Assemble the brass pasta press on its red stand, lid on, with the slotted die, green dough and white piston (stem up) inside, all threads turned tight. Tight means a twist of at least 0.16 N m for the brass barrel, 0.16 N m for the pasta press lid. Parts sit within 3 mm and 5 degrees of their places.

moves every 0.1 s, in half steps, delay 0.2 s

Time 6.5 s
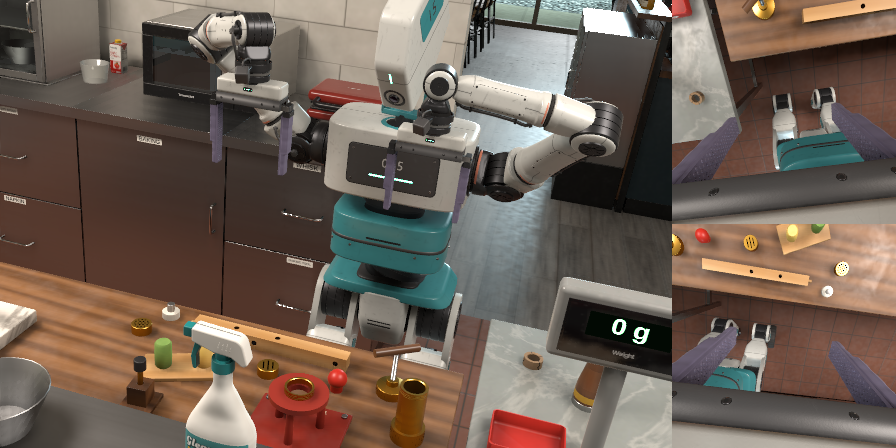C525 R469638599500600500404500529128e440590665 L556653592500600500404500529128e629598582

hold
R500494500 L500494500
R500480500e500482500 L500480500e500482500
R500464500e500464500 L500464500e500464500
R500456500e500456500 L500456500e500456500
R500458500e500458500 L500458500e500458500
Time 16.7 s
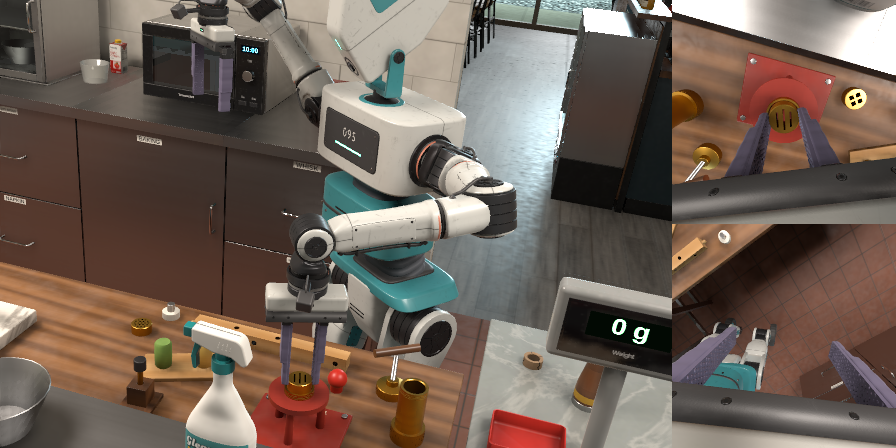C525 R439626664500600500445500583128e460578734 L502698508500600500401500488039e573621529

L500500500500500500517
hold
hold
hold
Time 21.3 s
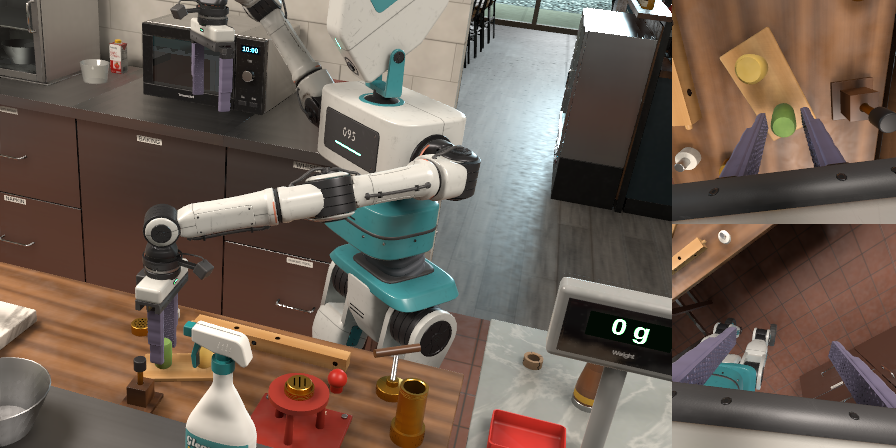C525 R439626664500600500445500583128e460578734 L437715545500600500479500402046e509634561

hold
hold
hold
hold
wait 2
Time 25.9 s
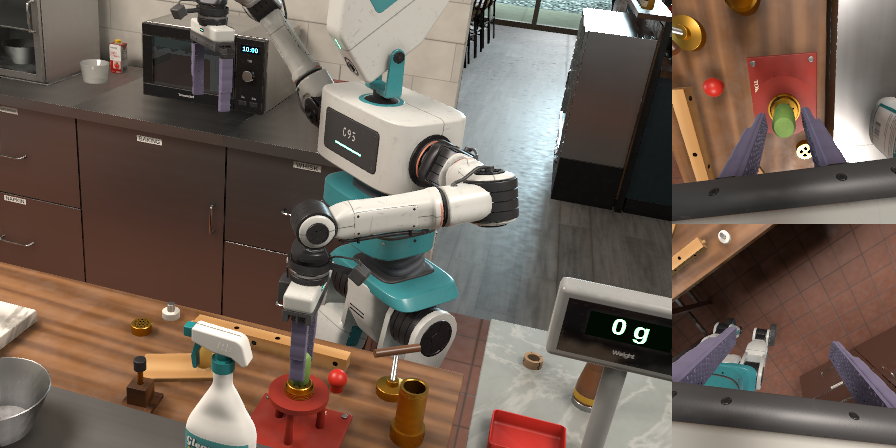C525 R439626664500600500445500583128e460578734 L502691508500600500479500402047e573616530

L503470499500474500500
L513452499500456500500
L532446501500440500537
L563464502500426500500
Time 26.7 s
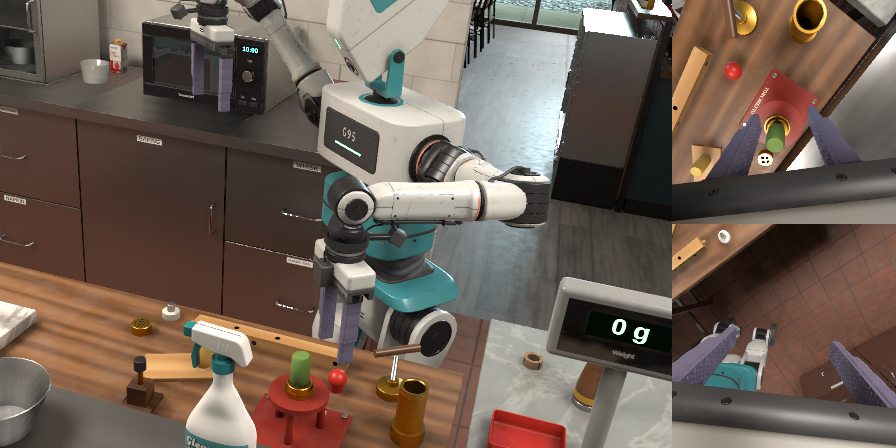C525 R439626664500600500445500583128e460578734 L524681509499600500565500424084e593619532

L611518501501404498500
L596524501501414498500
L576528501501428498500
L546530501499448497500
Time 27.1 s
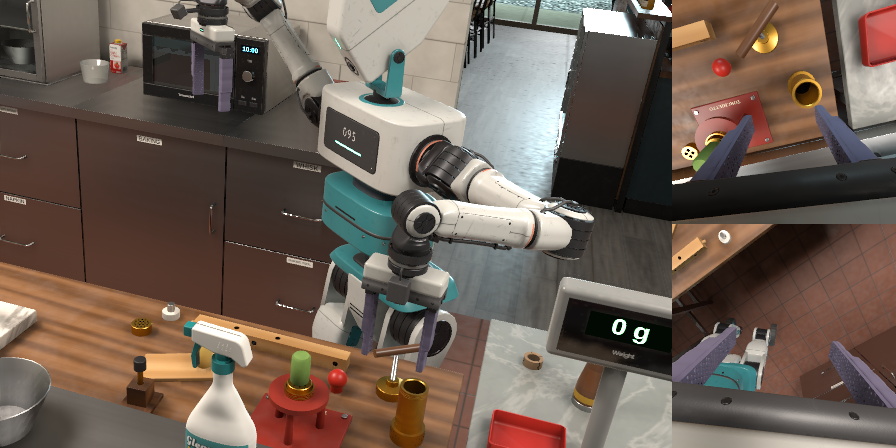C525 R440626664500600500445500583128e460578734 L545685509499600500597501476084e612635539

L517528501499466497500
L503518499501484498500
hold
hold
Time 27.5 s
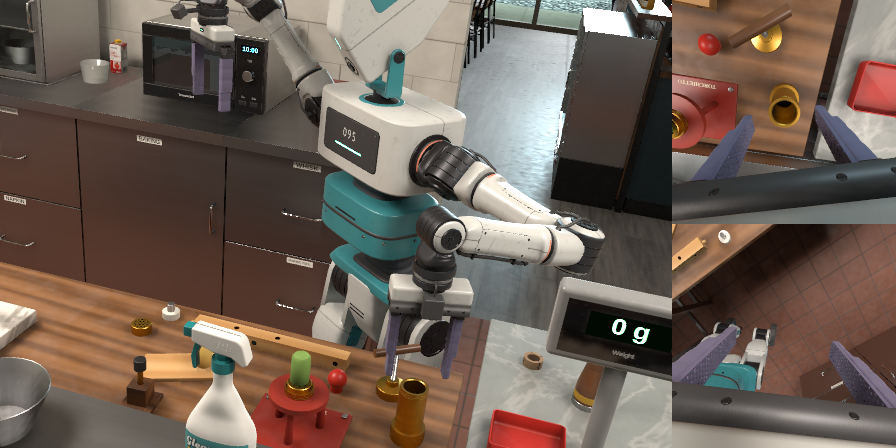C525 R439626664500600500445500583128e460578734 L551691509500600500600500505084e617640542

hold
L500514500500500500478
L500532500
L502552501
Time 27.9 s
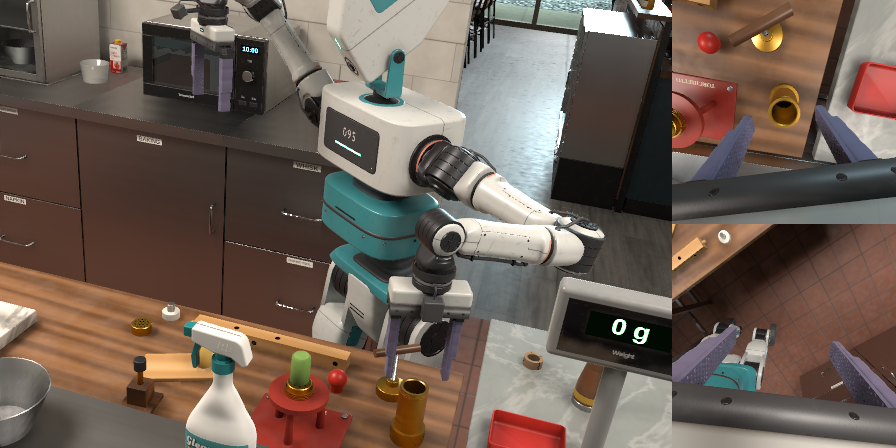C525 R439626664500600500445500583128e460578734 L551693509500600500600500505084e617640542

L502560501
L500548500
L498530499
L500514500
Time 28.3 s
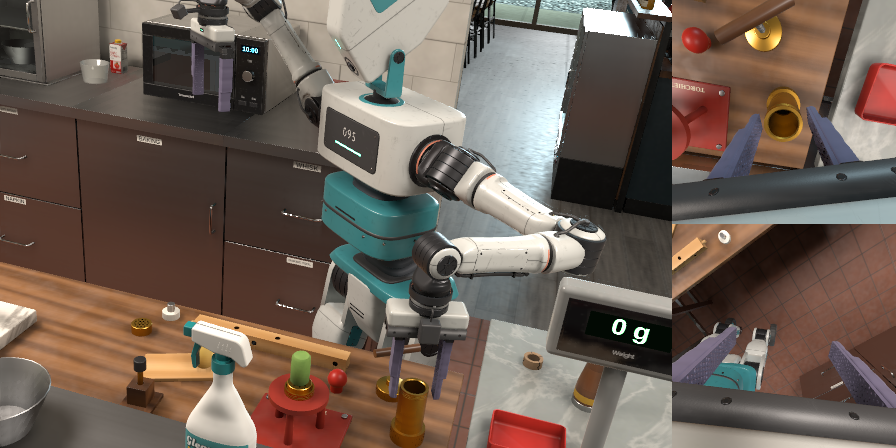C525 R439626664500600500445500583128e460578734 L551703510500600500600500505062e618641543

L500504500
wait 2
L500500500500500500460
L500500500500500500460
L500500500500500500460
hold
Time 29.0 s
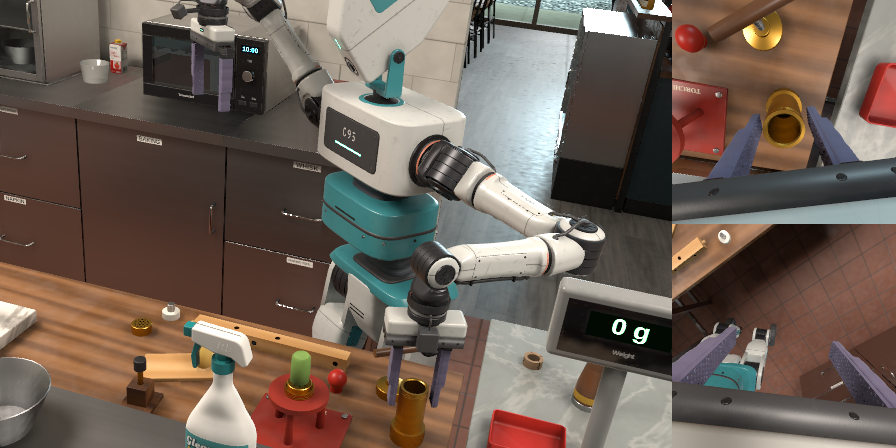C525 R439626664500600500445500583128e460578734 L551705509500600500600500505062e618641543

L500500500500500500460
L500500500500500500490
L500500500500500500490
L500500500500500500490
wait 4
L500486500500492500500
L500466500500482500500
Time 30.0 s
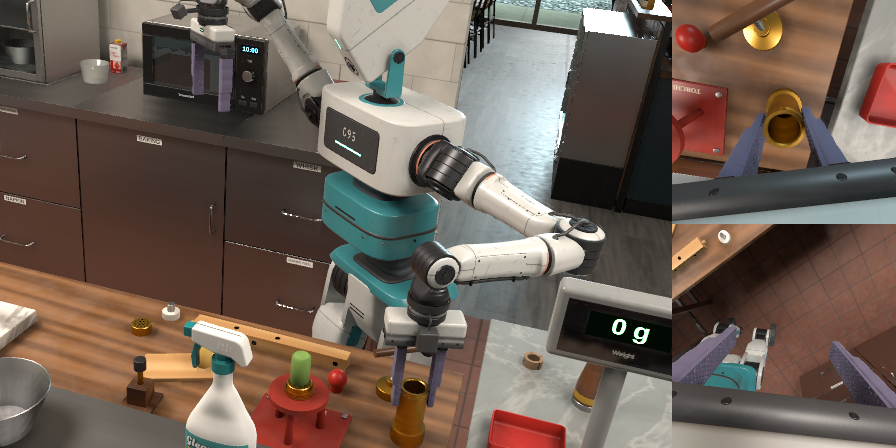C525 R439626664500600500445500583128e460578734 L551705510500600500600500505049e618641543

L498430499500468500500
L497398501498454499500
L489380500498444499500
L474378499500438500500
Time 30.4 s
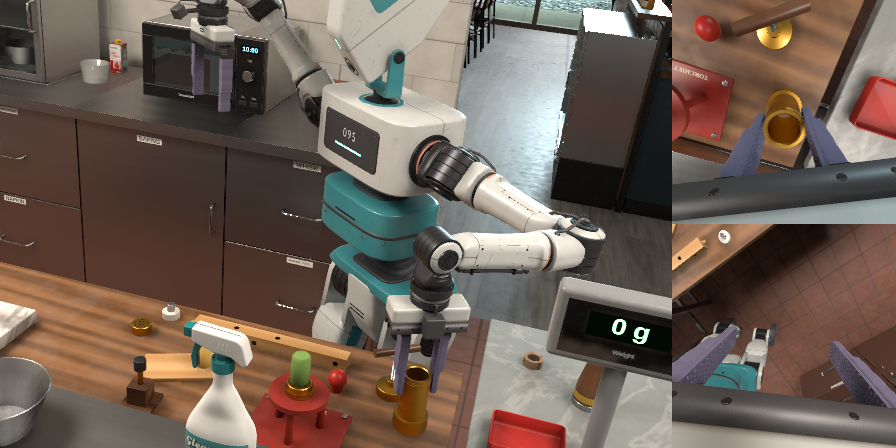C525 R439626664500600500445500583128e460578734 L551689510500600500594500533049e617639542

L446392498500436500500
L419410499498436499500
L397434500498438499500
L384456499497438501500
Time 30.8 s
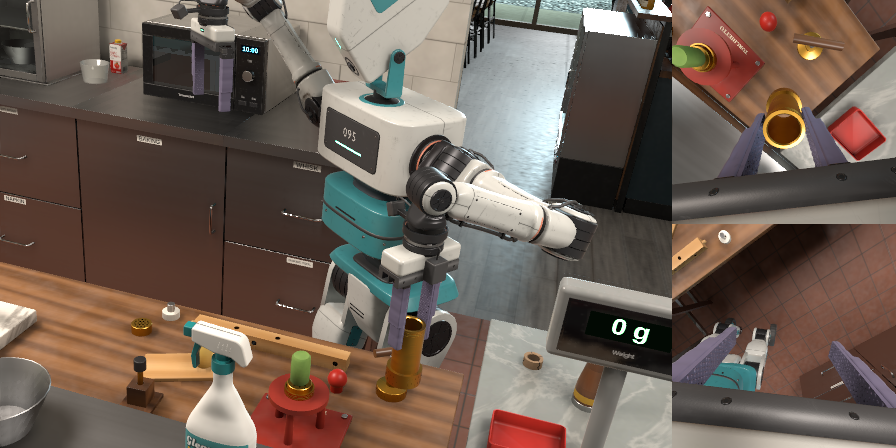C525 R440626664500600500445500583128e460578733 L540669509500600501572499570049e605627536

L380468499497436501500e399434486
L383472498497438501500e398440494
L398474498497446501500e408456501
L419482499499456502500e426472504
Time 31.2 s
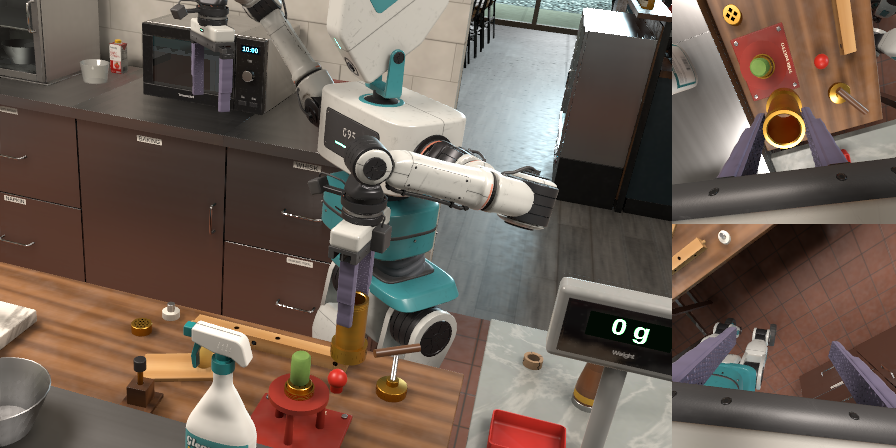C525 R439626664500600500445500583128e460578734 L511661509501600500527500596049e583613532

L452498499499470502500e457488503
L480510500500482500500e482498501
L496508498500490500500
hold
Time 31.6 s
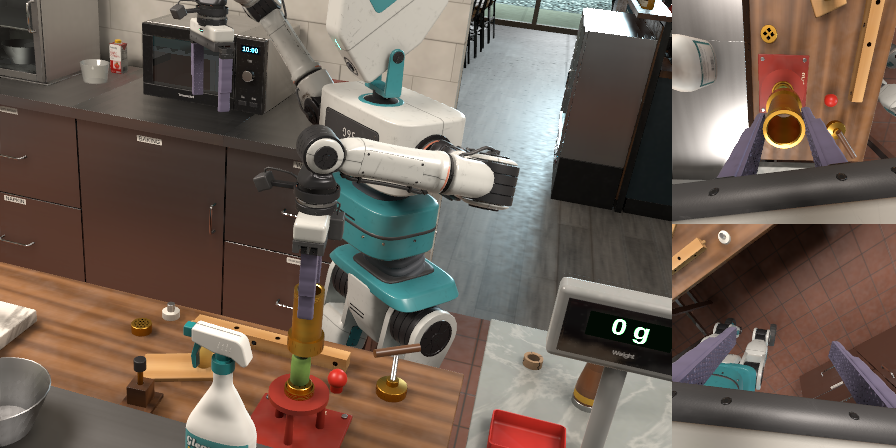C525 R439626664500600500445500583128e460578734 L502662508500600501507499600049e571610532

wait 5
L501494503
hold
hold
hold
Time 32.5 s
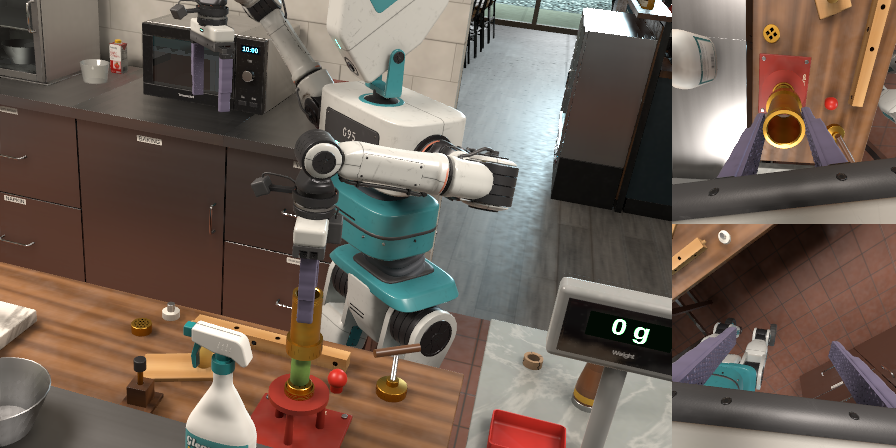C525 R439626664500600500445500583128e460578734 L502663508500600501506499600049e572610532

L500508500
L497522501499498502500
L499538502
L500548500500496500500
L500550500500494500500
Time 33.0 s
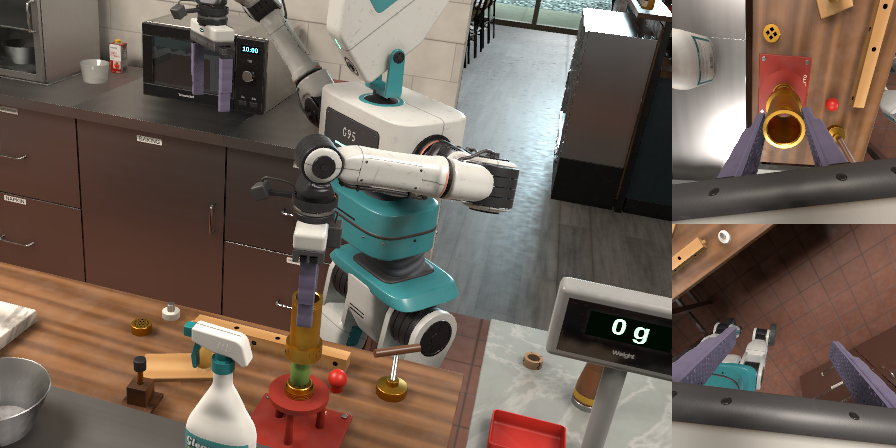C525 R439626664500600500445500583128e460578734 L502668508500600500505500600049e573612531

L500546500500494500500
L501532503
L501518503
L499510502
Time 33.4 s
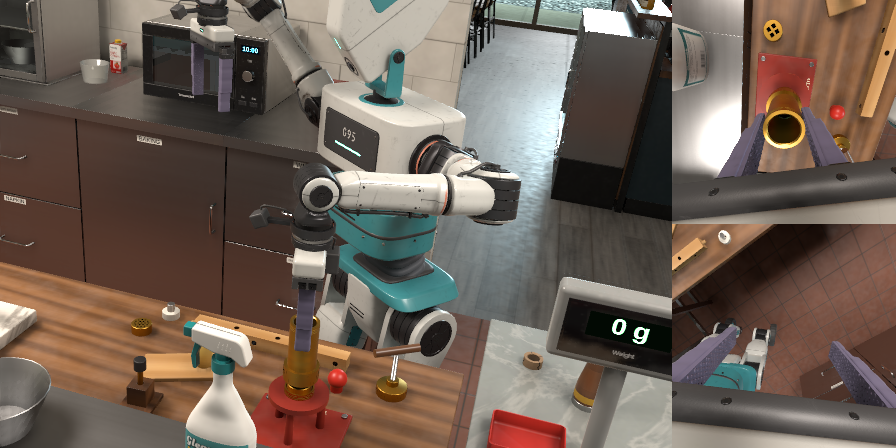C525 R439626664500600500445500583128e460578734 L502678508500600500502500600049e574616530

L500506500
hold
L502496501
hold
